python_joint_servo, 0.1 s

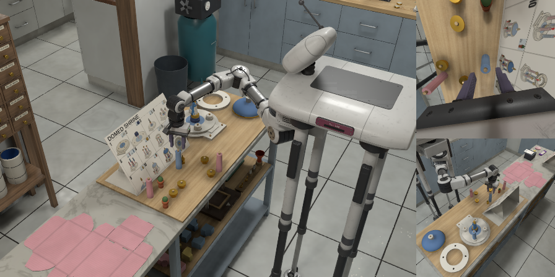R joints 36 102 -87 111 -77 88 -30, 669 164 148, 0 0 -100, 96 27 0, 44. Torso joints 666. Base. Camera -309 1522 1477, 41 -68 -61, -86 -52 0
arm.servo_j([0.621, 1.784, -1.520, 1.937, -1.351, 1.542, -0.523])
arm.gripper.move(0.044)
torso.move(0.666)
base.move(0.000, 0.000, 0.000)

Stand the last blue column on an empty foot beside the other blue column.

arm.servo_j([0.621, 1.776, -1.531, 1.940, -1.362, 1.534, -0.521])
